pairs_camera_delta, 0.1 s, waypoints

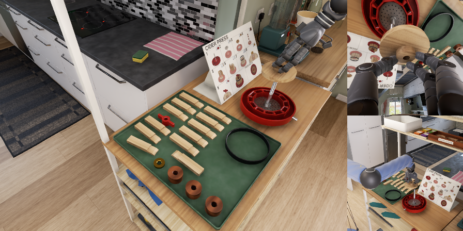R 420 -207 869, -46 60 66, -35 55 -75, 30, tips 0 -29 176, 15 33 178, -15 14 179. Base. Camera 736, -1 -72 -69

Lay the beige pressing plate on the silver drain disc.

position x=+21 y=-14 z=+29 rotation rx=+0.1 ry=+0.4 rz=+0.0 grip=-15 thumb thumb_x=+0 thumb_y=+24 thumb_z=-9 index index_x=+0 index_y=-18 index_z=-5 middle middle_x=+0 middle_y=-21 middle_z=-10 | base forward=+0 left=+0 turn_left=-0.1
